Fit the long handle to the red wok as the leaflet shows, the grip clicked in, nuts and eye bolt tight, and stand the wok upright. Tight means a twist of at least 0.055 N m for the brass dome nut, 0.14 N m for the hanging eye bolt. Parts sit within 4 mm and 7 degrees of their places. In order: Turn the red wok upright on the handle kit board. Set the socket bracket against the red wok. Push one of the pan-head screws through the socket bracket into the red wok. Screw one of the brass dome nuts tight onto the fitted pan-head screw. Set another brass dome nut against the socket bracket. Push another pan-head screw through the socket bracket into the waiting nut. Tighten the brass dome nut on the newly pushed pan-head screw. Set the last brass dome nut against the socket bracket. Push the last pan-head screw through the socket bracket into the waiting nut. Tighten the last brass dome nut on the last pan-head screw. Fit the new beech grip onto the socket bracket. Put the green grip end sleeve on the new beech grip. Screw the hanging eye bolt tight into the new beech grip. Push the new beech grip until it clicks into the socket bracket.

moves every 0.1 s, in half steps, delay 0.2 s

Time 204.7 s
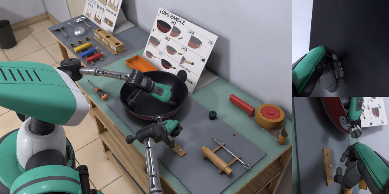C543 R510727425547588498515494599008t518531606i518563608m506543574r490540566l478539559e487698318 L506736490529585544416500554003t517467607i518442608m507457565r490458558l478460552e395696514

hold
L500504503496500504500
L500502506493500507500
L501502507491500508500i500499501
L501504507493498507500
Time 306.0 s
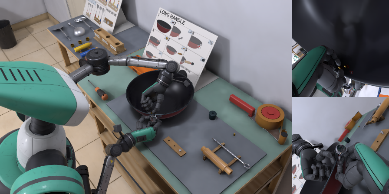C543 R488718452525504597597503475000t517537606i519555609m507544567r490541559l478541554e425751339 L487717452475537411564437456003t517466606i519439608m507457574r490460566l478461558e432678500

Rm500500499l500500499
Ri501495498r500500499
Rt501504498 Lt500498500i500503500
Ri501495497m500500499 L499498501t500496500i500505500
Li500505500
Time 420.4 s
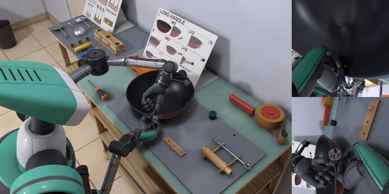C543 R488719452514492599582557493000t518536607i519555608m507545562r489543556l478542551e427750341 L488718452475537411547424455000t518464606i519445608m507456569r491460561l479460555e429680502

Lt502481488i504519486m500500497l500500498
L500500500t502484490i504517488m500500497r499499498l500499498
Lt502481488i504519486m500499498
L500500500499502496500t502482489i504518486m500499498r500499498l500499499
L500500500492512474500t502486492i503514490m500499498r500499498l500499499
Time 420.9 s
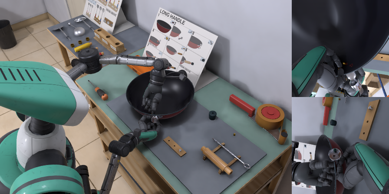C543 R488719452514492599582557493000t518536607i519555608m507545562r489543556l478542551e427750341 L488718452475538411517411458000t518464606i519446608m507456564r490460558l479459552e422681507

L500502500486520450500t502488493i503513491m500499499e453504523
L500502500482526437500r499498500
L499502501483526439500t502485491i504515489
L499502501490516460500t502482489i504517487
Lt502479487i505519485m500500501
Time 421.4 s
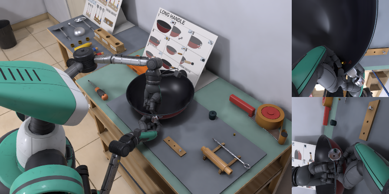C543 R488719452514492599582557493000t517536607i519555608m507545562r489543556l478542551e427750341 L488719452475537411484407466000t518465606i519446608m507455562r490458556l478458550e414682511

Lt502477485i505521483
Lt503475482i506523480
Rt503510494i501492495 Lt502479487i505519485
Lt501492496i502507495
L500500503501498507500t500501500i500499500
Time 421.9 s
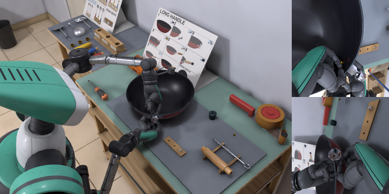C543 R488719452514492599582557493000t517536607i519555608m507545562r489543556l478542551e427750341 L488719452475538411465411472000t518465606i519446608m507455563r490457556l478458551e409683513

L499500501509484536500t500502500
L499500499518470568500t499502500i498497500
L499498496523466586500t499503500i499497500
L500496497524464587500t500504500i500496500e582480459
L500496497524464587500t500502500i499496500m500501501r500501501l500501501
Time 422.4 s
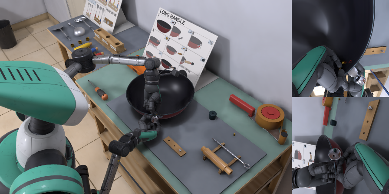C543 R488719452514492599582557493000t518536607i519555608m507545562r489543556l478542551e427750341 L488719452475537410492407464002t518467607i519445608m507455563r490457556l478458551e415682510

L500496497523466583500t500499500i500496500m500501505r500500503l501503503
L500498497514480553500t500497500m500502507r500501504l500501504
L499498499505494520500m500501507r501503505l501502504
Lm499500506r500502506l501501505
Lr500501505l501501504
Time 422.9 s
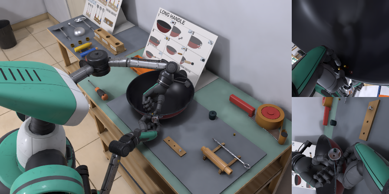C543 R488719452514492599582557493000t518537606i519555608m507545562r489543556l478542551e427750341 L488718452475537411563436456005t518468607i518439608m507456567r490458559l478460553e433680500

Lt499498500i500503500m500500503r500500504l500500504
L501500499t499496500i500506500r500500502l500500502
Lm500500501
Lt500497500i500506500
Lt500503499i501506499
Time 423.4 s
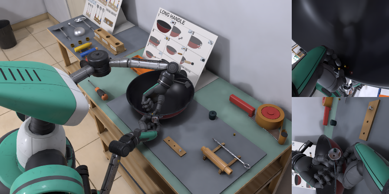C543 R488719452514492599582557493000t518537606i519555608m507545562r489543556l478542551e427750341 L488718452475537411564437456001t517465607i518441608m506457574r490460566l478461559e433680499

Lt501492495i502509494m500500499r500500499l500500499
Lt503482487i504517486m500500497r500500497l501500497
Lt504474482i506522480
Lt504477484i505522482m500500497r500500497l501499497
Lt503479487i504520485m500500497r500500497l501499497
Lt503483490i504517488m500500497
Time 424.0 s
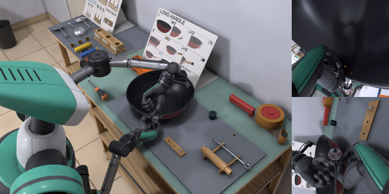C543 R488719452514492599582557493000t518537606i519555608m507545562r489543556l478542551e427750341 L488718452475537411564437456000t517464606i519445608m506457572r490460564l479461557e433680499

Lt502488493i503513491m500500497r500500497l500500498
Lm500500497r500499497l500500498
Lm500500497l500500498
L499498499499502496500m500500497r500499497l500499498
L499500499494510473500m500500497
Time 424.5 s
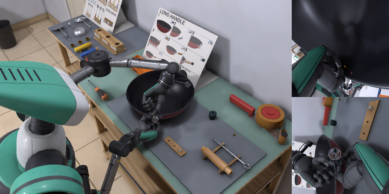C543 R488719452514492599582557493000t519537606i519555608m507545562r489543556l478542551e427750341 L488718452475537411564437456000t517464606i519445609m506457567r490460559l479460554e433680499

Rt501510495 L500500500486520447500t502486492i503515490m500499498r500499498l500499499
L499502501482526437500t502485492i503516489l500499499e449498537
L499502501483526439500t502484490i504517487m500499499r499498499
L500500500491516462500t503481488i504519485
Lt503478486i504521483
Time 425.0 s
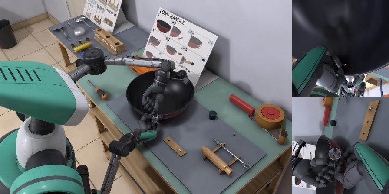C543 R488719452514492599582557493000t519537606i519555608m507545562r489543556l478542551e427750341 L488718452475537411529415457000t517464606i519446609m506456563r490458556l478459551e423680506

L500500500499500499500t504477485i505522482
Lt504479486i505520483
Lt503481488i504518485m500499500
L500500500499502496500t502486492i503515489m500499499r500499499l500499499
L500502500492512474500t502488493i503513491
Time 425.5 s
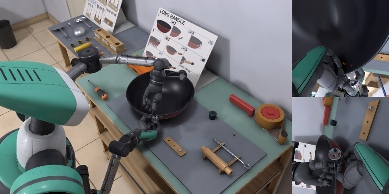C543 R488719452514492599582557493000t518537606i519555608m507545562r489543556l478542551e427750341 L488718452475537411517411458000t517464606i519446609m506455562r490457556l478458551e422680507

L500502500486520450500
L500502500482526437500t502486492i503514490m500500501l500501501
L500502500483526439500t502483490i504516487r500500501
L499502501490516460500t502480488i504518485
Rt500509494i502491494 Lt503478486i505520483l501500500
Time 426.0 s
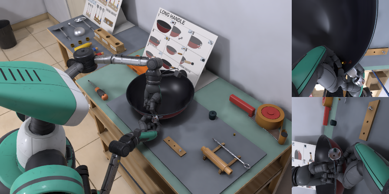C543 R488719452514492599582557493000t518537606i519555608m507545562r489543556l478542551e427750341 L488719452475537411484407466000t518465606i519446609m506454562r490456555l478458550e414683511

Lt503475483i506522480
Lt503473481i506524478
Lt502479487i504519485
Lt501492496i502507495
L500500503500498506500t500501500i500499500
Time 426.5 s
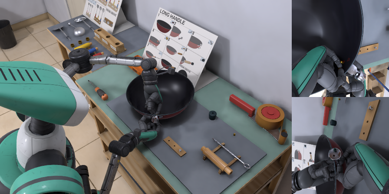C543 R488719452514492599582557493000t518537606i519555608m507545562r489543556l478542551e427750341 L488719452475537411465410472000t518465606i519446609m506454563r490457556l478458551e409684513

L499500501509484536500t500502500
L499500499518470568500t499503500i499497500e563480476
L500498497524466584500t500502500i499497500
L500496497524466587500t500503500i499496500
L499496496524464590500t500501500i499495500m500501503r500502502l500501502
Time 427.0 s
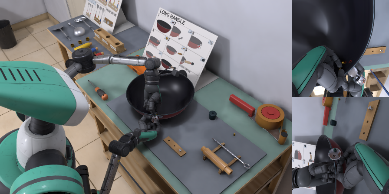C543 R488719452514492599582557493000t518537606i519555608m507545562r489543556l478542551e427750341 L488719452475537410492407464002t518467607i519445609m506454563r490457556l478458551e415682510

L500496497523466583500t500499500m500501506r500501503l500501503
L499496499515480551500r500502507l501503504
L499498499505494520500m500500506l501501505
Li500500499m500501505r500500504
Lr500500502l500500503
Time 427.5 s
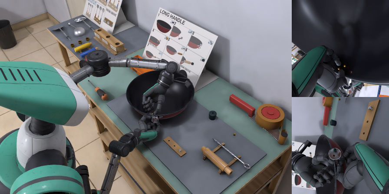C543 R488719452514492599582557493000t518537606i519555608m507545562r489543556l478542551e427750341 L488718452475538411562436456006t518468607i518439609m506456568r490458560l478460554e433680500

Lt499499500m500500502r500500502
Lt499496500i500505500m500500502r500501502l500501502
Lt500495500i501505500r500501502
Li501505500
Lt500503500i501505500
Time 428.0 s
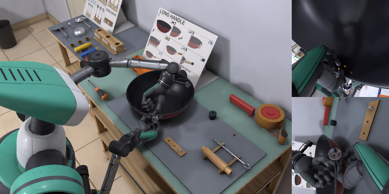C543 R488719452514492599582557493000t518537606i519555608m507545562r489543556l478542551e427750341 L488718452475537411564437456002t517465607i518441608m506457573r490459565l478461559e433680499

Li500505500
Lt501495496i501507496m500500499r500500499
Lt502483489i503515488m500500497r500500497l501499498
Lt504475482i506521480l501499497
Lt503478486i505520483m500500497r500500497
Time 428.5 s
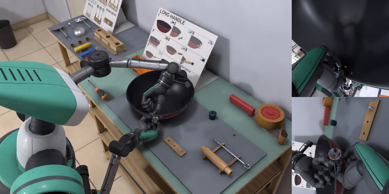C543 R488719452514492599582557493000t518537606i519555608m507545562r489543556l478542551e427750341 L488718452475537411564437456000t518465606i519446608m506457573r490460566l478461559e433680499

Lt502481488i504519486m500500497r500500497l501499497
Lt501485491i503516489m500500497r500500497
Lt501488493i503513491m500500497r500500497l500500498
Lm500500497r500500497l500500498
Li503514491m500500497l500500498
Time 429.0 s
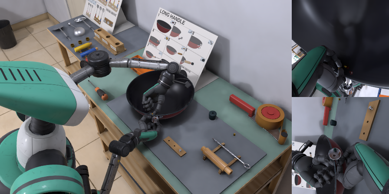C543 R488719452514492599582557493000t518537606i519555608m507545562r489543556l478542551e427750341 L488718452475537411564437456000t518464606i519445609m507456568r490460561l479460555e433680499

L499498499498504489500i503513491m500500497r500499497l500499498e493492507
L499500499491514464500t501487493i503514490m500500497l500499498
L499500499485522443500t501486492i503515489m500499498
L500502500482526437500t501488494i503513491r500499499l500499499
L500502500485524446500t501488493m500499499
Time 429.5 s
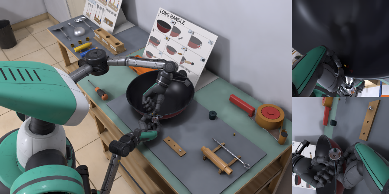C543 R488719452514492599582557493000t518537606i519555608m507545562r489543556l478542551e427750341 L488718452475537411549425455000t518464606i519445609m507456564r490459557l478459552e431679501

L500500500492512469500r499498499
Lt501485491i504515489
L500500500500500500500i504516488
Lt500487493i503514490
Lt501484491i504516488
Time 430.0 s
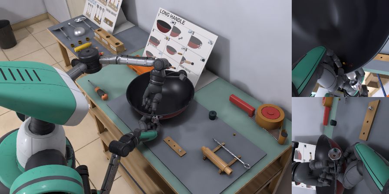C543 R488719452514492599582557493000t518537606i519555608m507545562r489543556l478542551e427750341 L488718452475537411517411458000t519464606i519445608m507455563r490457556l478458551e422681507

L500500500498504489500t502480487i505520484
L500502500491514464500t502478485i505522482
L500502500483524444500t502477485e447506525
Rt499509495i502490494 L499502501482526437500t502478485
L499502501486522444500t503475482i506523479
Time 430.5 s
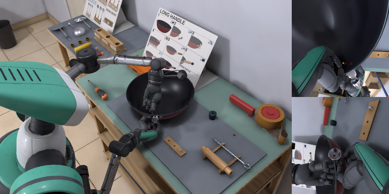C543 R488719452514492599582557493000t518537606i519555608m507545562r489543556l478542551e427750341 L488718452475537411493407464000t518464606i519446609m507455562r490457556l478458551e416682510

L500502500492512469500t503474481i506524478
hold
L500502500499500499500
hold
hold
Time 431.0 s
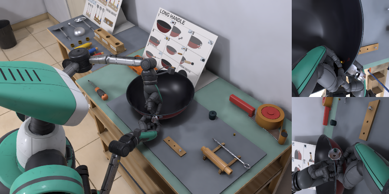C543 R488719452514492599582557493000t517537606i519555608m507545562r489543556l478542551e427750341 L488718452475538411466410472000t518464606i519446609m507455562r490457556l478458551e409683513

L500502503t501483490i504517488
L500502503501498507500t500497498i501503498
L499502501509486536500t500501500i500499500
L499500499518472568500t500502500i500498500
L500500497523466586500t500502500i499497500
L500498497526464588500t500503500i499496500
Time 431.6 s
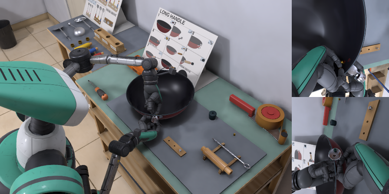C543 R488719452514492599582557493000t517537606i519555608m507545562r489543556l478542551e427750341 L488719452475537411476408469000t519465607i519446609m507455562r490457556l478458551e412683512

L499496499526464588500t500504500i499496500e576484453
L499496499523466583500t500502500i500495500m500501503r500501502l500501501
L499496499514480553500t500499500i500497500m500501507r501503503l501503503
Lt499498500i500499499m500501509r500502506l500501504
Lr500501504l500501503
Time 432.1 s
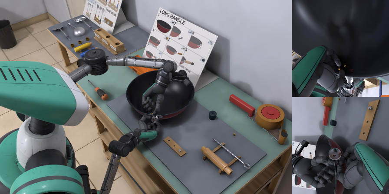C543 R488719452514492599582557493000t517537606i519555608m507545562r489543556l478542551e427750341 L488718452476537411557431455006t518469607i518440609m507455563r490457556l478458551e431679501

L500500500500500500500m500500505r500500503l500499504
Lr500500502l501501504
Lt500498500i500503500r500500505l501501504
L499500499t500496500i501505500r500500504
Lt500496500
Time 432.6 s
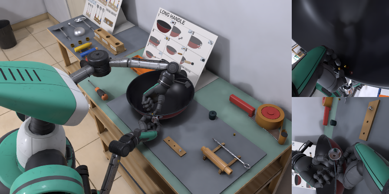C543 R488719452514492599582557493000t517537606i519555608m507545562r489543556l478542551e427750341 L488718452475537411564437456004t518467607i518439608m507457573r490460562l478460557e433680499

Lt500497500i501505500
Lt500502500i500505500
Lt500502499i500500499
Lt501491494i502509494m500500499r500500498l500500499
Lt502480487i504517486m500500497r500500497l501500497
Lt504475482i505523481
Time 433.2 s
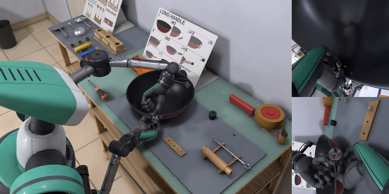C543 R488719452514492599582557493000t517537606i519555608m507545562r489543556l478542551e427750341 L488718452475537411564437456000t518466607i519445608m507457574r490460566l479461560e433680499

Lt503478485i504521483m500500497r500500497l501499497
Lt504476483i505523481m500500497r500500497l501500497
L499498499m500500497
Lt504478485i505521483m500500497r500500497l500500498
Lt504476482i506523480m500500497l500500498
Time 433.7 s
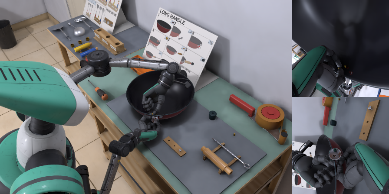C543 R488719452514492599582557493000t517537606i519555608m507545562r489543556l478542551e427750341 L488718452475537411564437456000t517464606i519445608m507456570r490460562l479461556e433680499

L499498499499502496500m500500497r500499497
L499500499492510471500m500500497l500499498
L499500499486520447500
L497500500482526437500m500499498r499499499
L499500501483526439500
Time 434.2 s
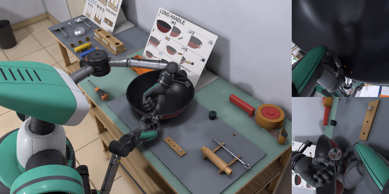C543 R488719452514492599582557493000t517537606i519555608m507545562r489543556l478542551e427750341 L488718452475537411557431455000t517464606i519445608m507456565r490460558l479460553e431680501

L500500500490518460500r500499499l500499499e465498522
hold
hold
Lr499499499l500499500
L499500499499502496500
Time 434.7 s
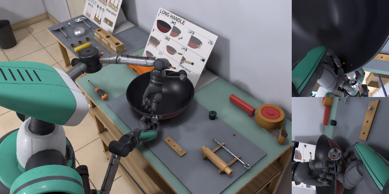C543 R488719452514492599582557493000t517537606i519555608m507545562r489543556l478542551e427751341 L488718452474537411517411458000t518464606i519445608m507455563r490458557l478459551e422680507

L500502500492510471500
L500502500485520449500
L499502501482526437500
Rt502509495i502491495 L500504500483526439500
L500502500490516460500
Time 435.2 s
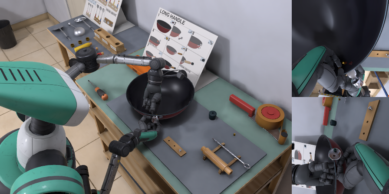C543 R488719452514492599582557493000t517537606i519555608m507545562r489543556l478542551e427750341 L488718452475537410491407464000t519464606i519445608m507455563r489458556l478458551e414682511

L500502500
hold
hold
Lt499487492i503514491
L501500501501498504500t500501500i500501500
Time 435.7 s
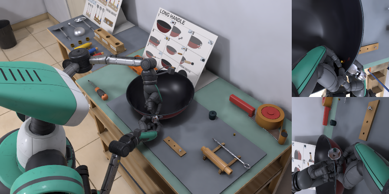C543 R488719452514492599582557493000t518537606i520555608m507545562r489543556l478542551e427751341 L488718452475537411466410472000t521464606i519445608m507455563r489458556l478458551e409684513

L500500500509486536500i500499500
L499500499518472568500t500502500i500498500
L500500497524464584500t500502500i499496500e577476466
L500498497526464588500t500503500i499496500
L499496499524464590500t500503500
L497496497523466583500t499501500i500497500m500501504r500500503l501502502
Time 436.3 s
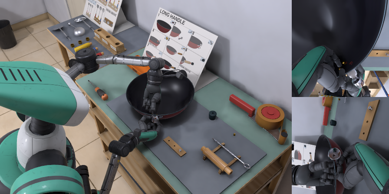C543 R488719452514492599582557493000t518537606i520555608m507545562r489543556l478542551e427750341 L488719452475537410509409460002t521466607i518443608m507455563r489458556l478458551e420681508

L499496499515480551500t499499500m500501505
L499498499505494520500t499499500m500501505r500500503l501502503
Lt499499500m500500503
L499500499500500500500t499499500m500500504r500500502
Lt499499500l500500502
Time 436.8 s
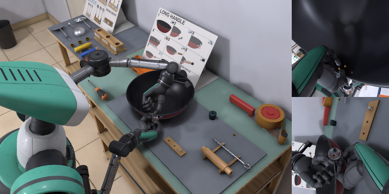C543 R488719452514492599582557493000t518537606i520555608m507545562r489543556l478542551e427750341 L488718452475537411564437456005t520468607i518439608m507457568r490458559l479460554e433680499

L500500500496506484500r500500502
L501500501485524443500i499501500r500500502
L501500501480532426500l500500502e441500542
L499500501487520452500t499500500i500501500r500501501
Lm499500502r500500502
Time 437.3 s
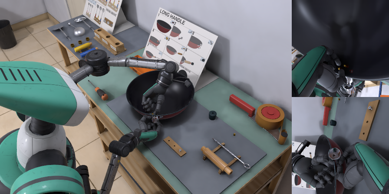C543 R488719452514492599582557493000t518537606i520555608m507545562r489543556l478542551e427750341 L488718452475537411540420455004t519467607i518439608m507457572r490458562l478460556e426680505

Lr500500502l501500502
Lr500500502
Lr500501501
Li500501500m500500501r500502502l500500501
Lt500495500i501505500
hold
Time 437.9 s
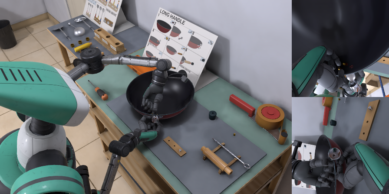C543 R488719452514492599582557493000t518537606i520555608m507545562r489543556l478542551e427751341 L488718452475537411527414457003t518467607i518440608m506457573r490459565l479461559e424680506

Lt500498500i501506500
Lt499502499i500505499
Lt500499498i500503498r500500499
Lt501487492i502511492m500500498r500499498l501500498
Lt503477485i504519485m500500497r500500497
Lt503476484i505521483m500500497r500500497l501500497
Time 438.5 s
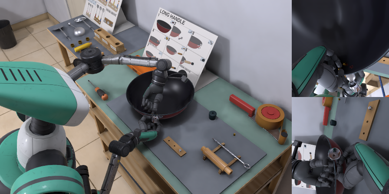C543 R488719452514492599582557493000t518537606i520555608m507545562r489543556l478542551e427751341 L488718452475537411527414456000t518465606i519446608m506457574r490460566l478461559e424680506

Lt503479487i504519486m500500497r500500497
Lt502483490i503516489m500500497r500500497l501500498
Lt501487493i502512492m500500497r500500497l501500498
Lm500500497l500500498
Lm500500497r500499497l500500498
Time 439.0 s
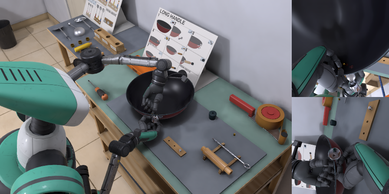C543 R488719452514492599582557493000t518537606i520555608m507545562r489543556l478542551e427751341 L488718452475537411527414456000t518464606i519446608m506457569r490460561l479460556e424680506

Lt501486492i502514491m500500497l500500498
L500500500494508479500t501487493i501512492m500500497r500499497l500499498
L500500500485522446500m500499498l500499498
L499502499478532424500m500499498r500499498
L500502500478534419500t501484490i503515489m500499499l500499499
